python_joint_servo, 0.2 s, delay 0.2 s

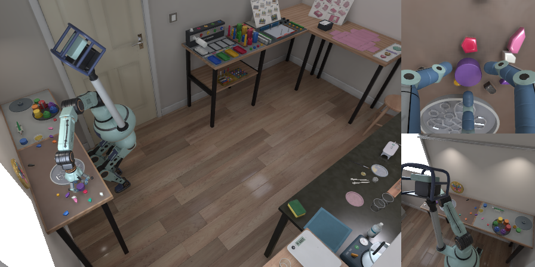R joints -61 47 54 -10 74 76, 312 562 37, 0 0 -100, 97 -23 0, 55, tips 0 -35 147, 30 17 147, -31 18 147. Torso joints 152. Base. Camera 294 1712 1411, -42 -56 -71, -80 59 1
arm.servo_j([-1.059, 0.812, 0.937, -0.177, 1.299, 1.330])
arm.gripper.move(0.055)
arm.move_thumb(0.000, -0.035, 0.147)
arm.move_index(0.030, 0.017, 0.147)
arm.move_middle(-0.031, 0.018, 0.147)
torso.move(0.152)
base.move(0.000, 0.000, 0.000)

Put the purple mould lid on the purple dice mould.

arm.servo_j([-1.055, 0.821, 0.960, -0.179, 1.266, 1.333])
arm.gripper.move(0.041)
arm.move_thumb(0.000, -0.027, 0.147)
arm.move_index(0.023, 0.013, 0.147)
arm.move_middle(-0.025, 0.015, 0.147)
